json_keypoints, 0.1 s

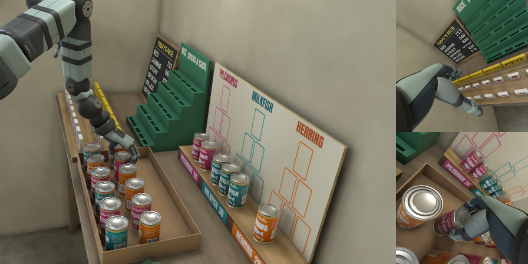R 442 -235 74, 1 -1 -100, 63 -78 1, 46, tips 13 7 104, 18 66 105, 3 65 105, -11 59 102. L 539 178 307, 0 0 -100, -100 0 0, 81, tips 13 10 103, 18 -89 104, 3 -89 105, -11 -90 102. Base. Camera -260 -990 669, 75 52 -42, 61 -79 11
{"right": {"points": [441.4, -234.0, 193.9, 421.5, -209.2, 73.6, 462.9, -260.3, 74.2], "thumb": [12.5, 7.1, 104.3], "index": [18.1, 65.8, 105.1], "middle": [2.7, 65.1, 105.2], "ring": [-10.5, 59.0, 102.5]}, "left": {"points": [538.8, 177.8, 426.9, 488.3, 177.7, 307.0, 588.9, 177.7, 306.8], "thumb": [12.6, 10.3, 103.3], "index": [17.7, -89.0, 104.3], "middle": [3.4, -89.5, 105.3], "ring": [-10.6, -90.1, 102.1]}, "base": [0.0, 0.0, 0.000]}

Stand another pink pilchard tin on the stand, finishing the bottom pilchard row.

{"right": {"points": [441.4, -234.1, 194.5, 426.0, -214.9, 74.2, 458.4, -254.7, 74.7], "thumb": [14.0, 30.2, 101.0], "index": [17.6, 51.2, 102.2], "middle": [3.1, 55.7, 103.2], "ring": [-10.5, 58.9, 102.4]}, "left": {"points": [538.7, 177.9, 426.9, 488.1, 177.9, 307.0, 588.7, 177.9, 306.8]}, "base": [0.1, 0.1, 0.000]}
